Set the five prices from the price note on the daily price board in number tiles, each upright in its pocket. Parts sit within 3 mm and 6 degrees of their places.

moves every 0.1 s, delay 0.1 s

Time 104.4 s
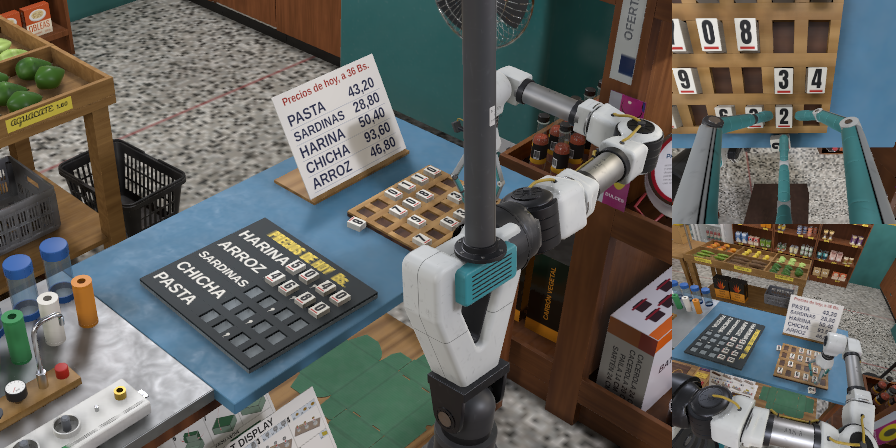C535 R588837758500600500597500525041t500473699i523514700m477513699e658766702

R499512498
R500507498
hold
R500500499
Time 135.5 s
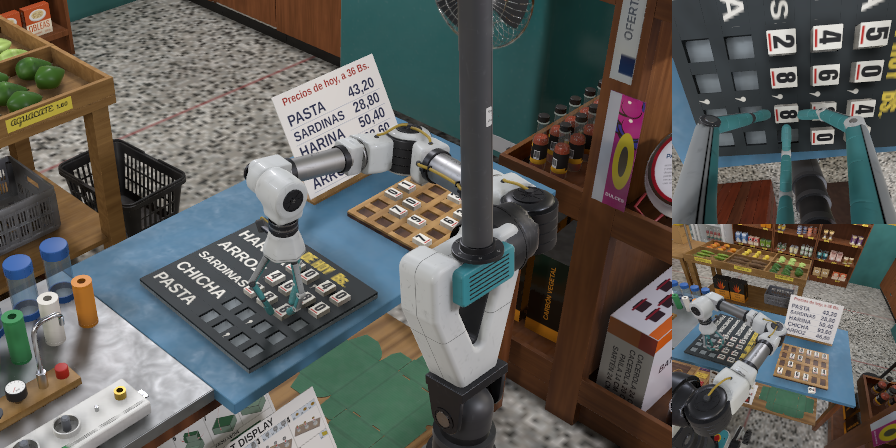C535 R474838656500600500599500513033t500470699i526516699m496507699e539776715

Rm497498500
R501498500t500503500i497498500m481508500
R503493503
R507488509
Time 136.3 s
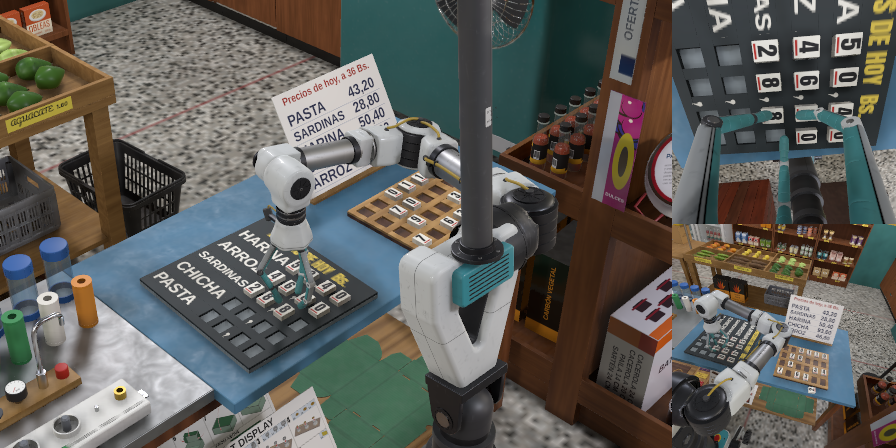C535 R480834665499600500599501514042t500473699i524514699m477514699e549774720

R547498567500498499500
R550499570501497499500e580497524
R551499571e583496519
R551499571501498500500e580496512
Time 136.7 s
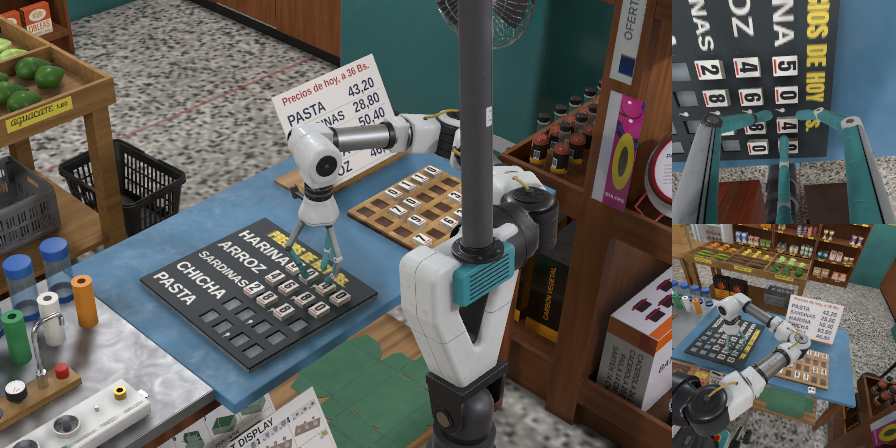C535 R494833684500600500599500516042t500473699i524514699m477514699e567774727

R550499570500498500500e579497507
R550499570500497499500
R550499571
R550498571501497499500
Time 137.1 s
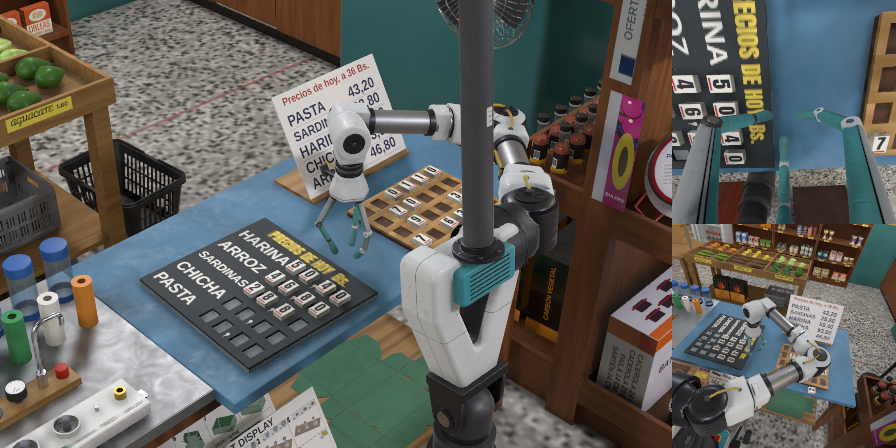C535 R512833709500600499598500519042t500473699i524514699m476514699e597772730

R551498571
R551498571501498500500
R551499571501498500500
R550499570501498500500
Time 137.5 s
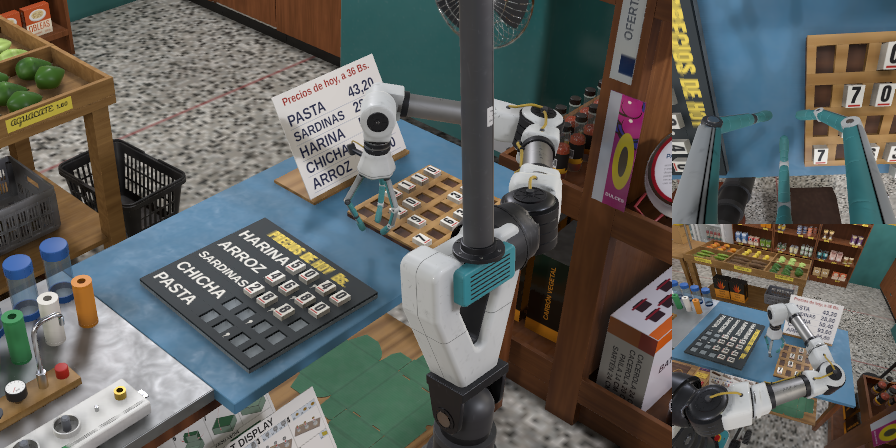C535 R528833732500600500598500521042t500473699i524514699m476514699e616772726

R548499567501498500500
R545499563500498500500e529495490
R539500554500498500500
R532502544
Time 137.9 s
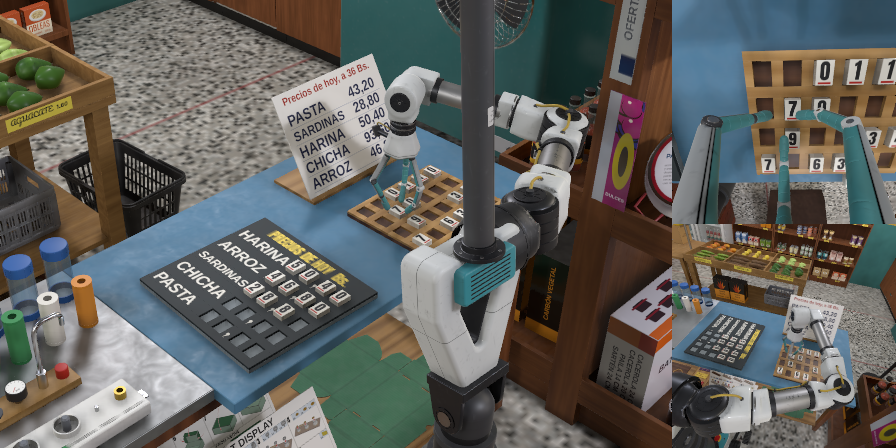C535 R543834753500600499597501524042t500473699i524514699m477514699e626770723

R523504531
R515506520501499499500
R508505510
hold
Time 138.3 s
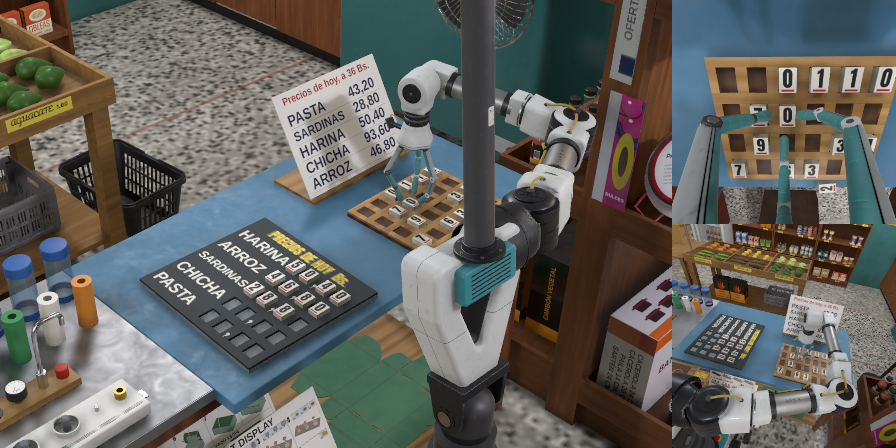C535 R549835761500600499597500525042t500473699i524514699m477514699e628770722

R501500500501500500500
hold
hold
hold
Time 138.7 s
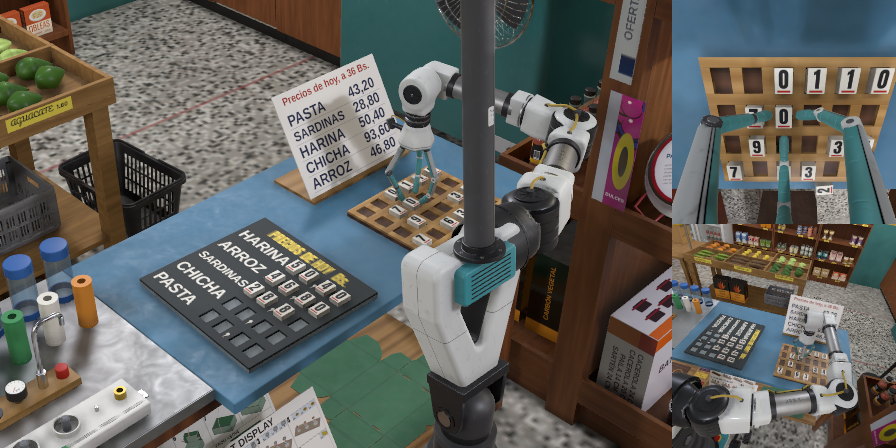C535 R549836762500600500597500525042t500473699i524514699m476514699e629770722

hold
R500504498
R500509498
R500513498
R500511499
R499507499
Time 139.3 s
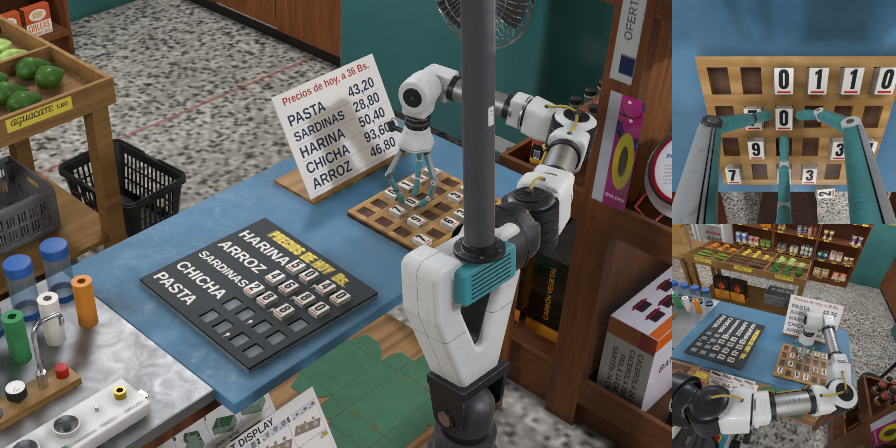C535 R549838762500600500597500525042t500473699i524514699m477514699e629771722

hold
hold
R500499498
hold
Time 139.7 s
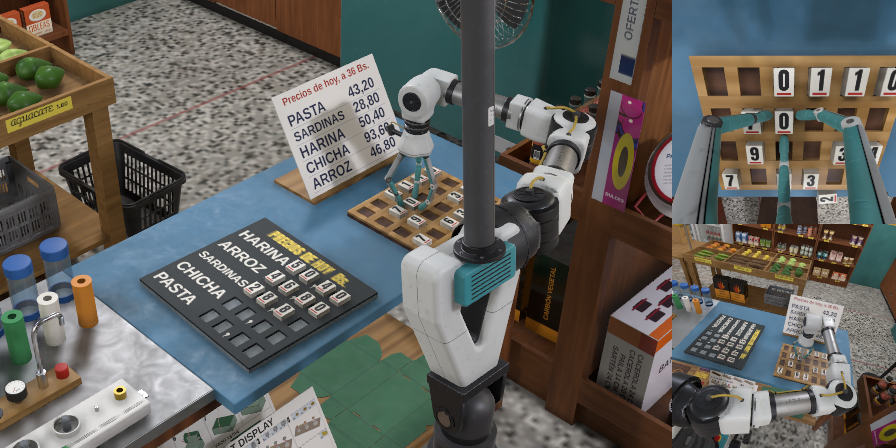C535 R549840762500600500597500525042t500473699i524514699m476514699e629772722

hold
hold
Rt500507500i494496500m506496500
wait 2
Rt500503500i496498500m502499500
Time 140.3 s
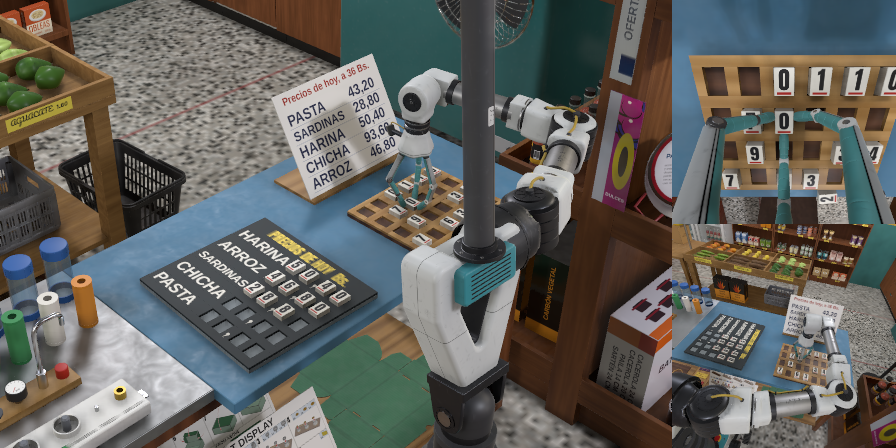C535 R549840762500600500597500525031t500478700i519511700m481511700e629772722

Rt500505500i494497500m504498500
Rt500507500i492496499m505497500
Rt500507500i491494498m507496499
Rt500508499i491493497m508496498
Rt500508497i490491495m509495497
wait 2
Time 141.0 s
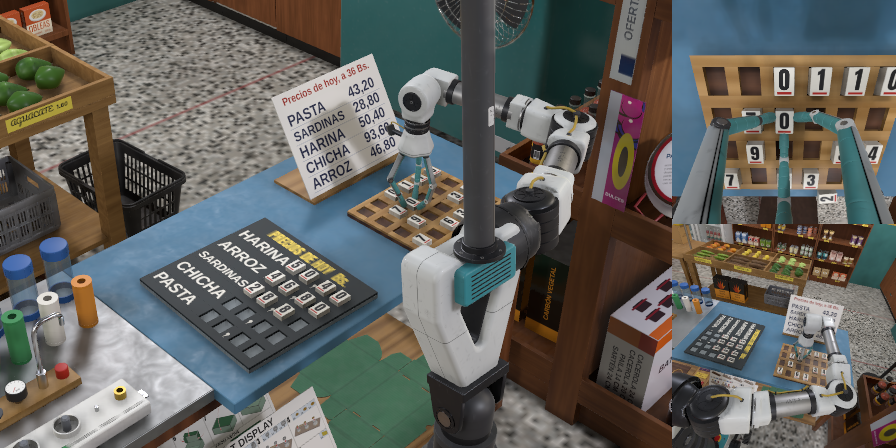C535 R549840762500600500597500525029t500480700i518511700m482511700e629772722

hold
hold
R500492499
R499485498
R497480494500502500500
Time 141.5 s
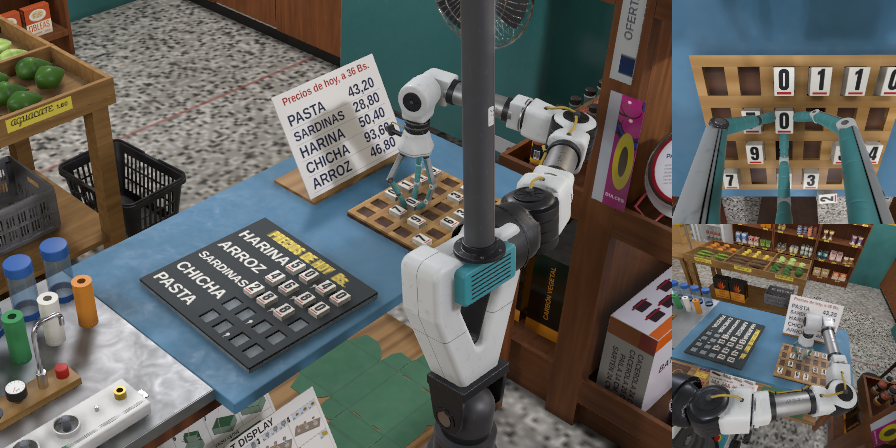C535 R549840762500600500597500525029t500480700i518511700m482510700e629772722

R493480488500504500500
R486483476500509500500
R479487464500514500500
R469491448500521500500
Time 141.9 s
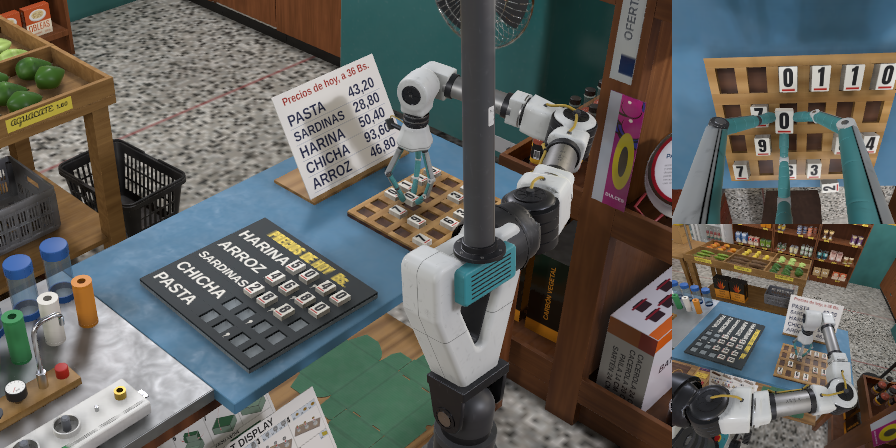C535 R546834758500600500598500519029t500480700i518511700m482510700e627770723

R462495435500526500500
R456497426500530500500e474501509
R455498423500531500500e468501510
R454498422500532500500e460501511
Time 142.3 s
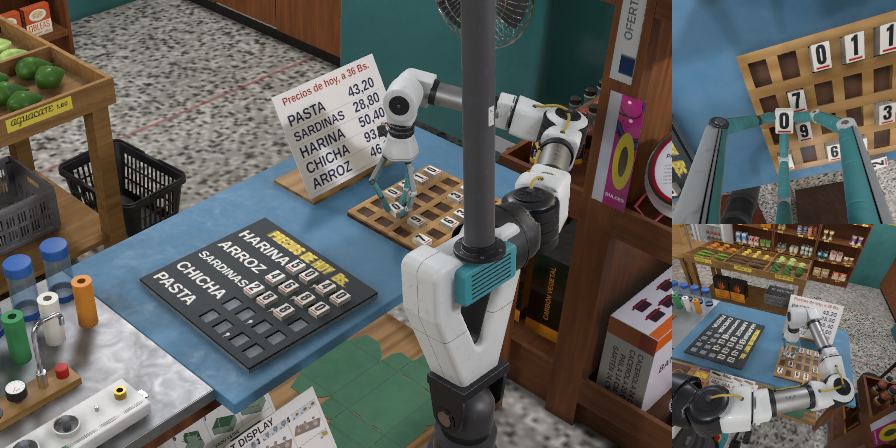C535 R534833739500600500600500492029t500480700i518511700m482510700e620771725

R454499421499532500500e453504511
R454499421499532500500e447505511
R454499421499532500500e441505509
R455499422499532500500e436504506
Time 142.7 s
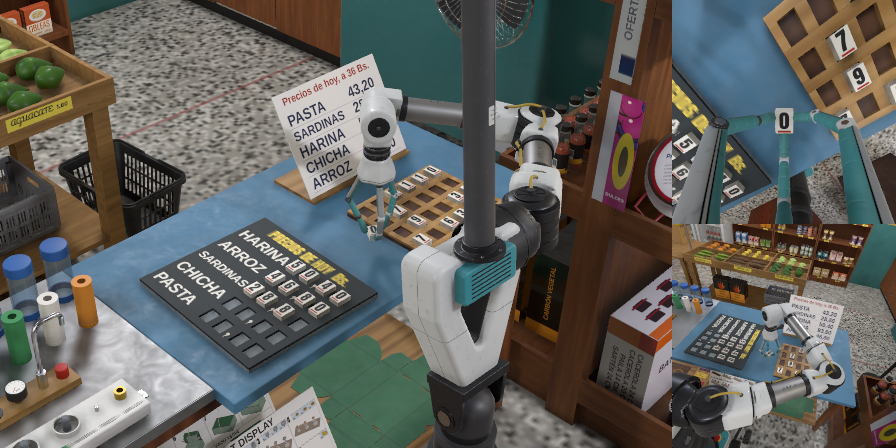C535 R520833714500600500591500459029t500480700i518511700m482510700e603772729

R455498422500532500500
R455499422500532500500
R454499422500532500500
R454499422499532500500
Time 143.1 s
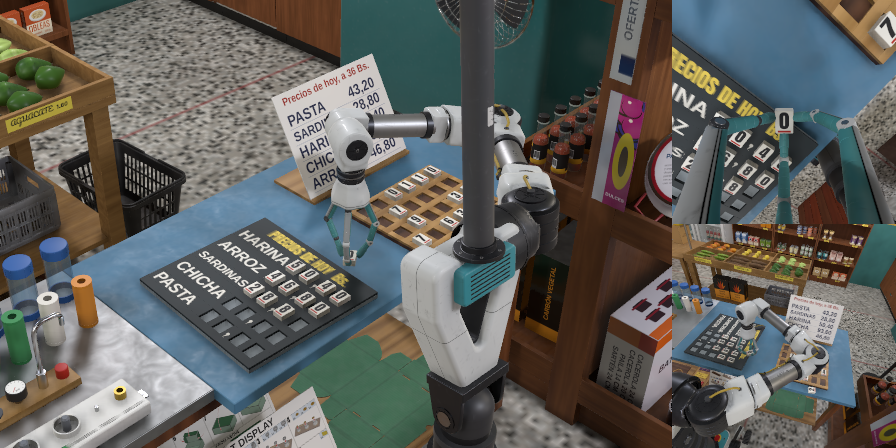C535 R505833690500600500572500430029t500480700i518511700m482510700e579773729

R455499422499532500500
R457499425500531500500
R460499430500529501500
R465501440500525501500
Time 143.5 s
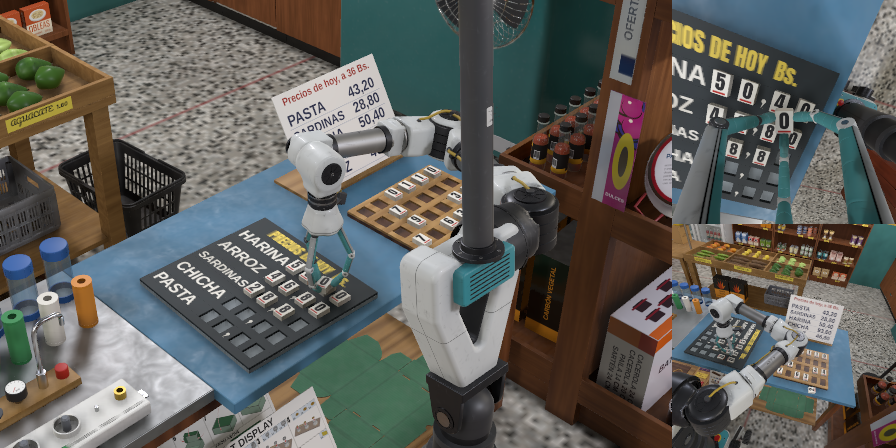C535 R490833667501600500544500410029t500480700i518511700m482510700e553773722

R472503450500521501500
R480506464500515501500
R487507476500510501500
R493506487
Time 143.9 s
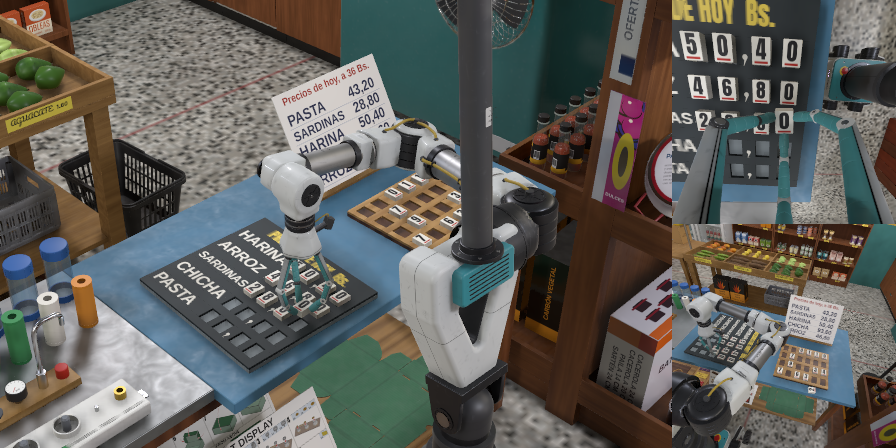C535 R481834652500600500523500403029t500480700i518511700m482510700e540774715

hold
hold
hold
hold
